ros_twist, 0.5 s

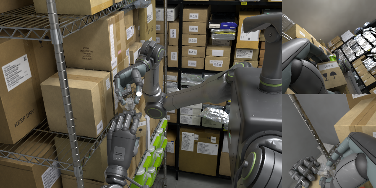R 490 -48 1346, -27 79 -55, 95 32 0, 14, tips 18 33 149, 18 77 150, 8 53 77, -12 51 68, -26 49 62. L 452 13 1285, -7 -100 -1, 3 1 -100, 62, tips 18 -14 148, 25 -94 150, 5 -94 149, -15 -94 144, -33 -91 130. Camera 253 832 1821, 19 -87 -44, -98 -20 -3

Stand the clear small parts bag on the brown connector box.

right_twist: {linear: {x: 0.000, y: 0.000, z: 0.000}, angular: {x: 0.00, y: 0.00, z: 0.00}}
right_gripper: {position: 0.024}
right_thumb: {thumb_x: 0.000, thumb_y: -0.020, thumb_z: -0.002}
right_index: {index_x: 0.000, index_y: 0.022, index_z: -0.001}
right_middle: {middle_x: 0.000, middle_y: 0.000, middle_z: 0.004}
right_ring: {ring_x: 0.000, ring_y: -0.003, ring_z: 0.004}
right_little: {little_x: -0.001, little_y: -0.002, little_z: 0.004}
left_twist: {linear: {x: 0.000, y: 0.000, z: 0.000}, angular: {x: 0.00, y: 0.00, z: 0.00}}
left_gripper: {position: 0.047}
left_thumb: {thumb_x: 0.000, thumb_y: 0.000, thumb_z: 0.000}
left_index: {index_x: 0.000, index_y: 0.000, index_z: 0.000}
left_middle: {middle_x: 0.000, middle_y: 0.000, middle_z: 0.000}
left_ring: {ring_x: 0.000, ring_y: 0.000, ring_z: 0.000}
left_little: {little_x: 0.000, little_y: 0.000, little_z: 0.000}
